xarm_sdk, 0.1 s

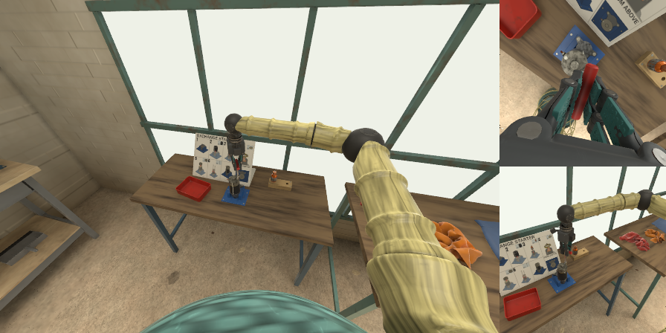R 808 -12 267, 1 -1 -100, 9 -100 1, 14. Camera 134 -9 820, 76 -8 -64, -10 -99 0
arm.set_servo_cartesian([808.1, -11.6, 267.0, 179.6, -0.4, 5.2])
arm.set_gripper_position(106)

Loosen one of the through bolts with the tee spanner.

arm.set_servo_cartesian([808.2, -12.0, 266.7, 179.9, 0.1, 30.2])
arm.set_gripper_position(0)
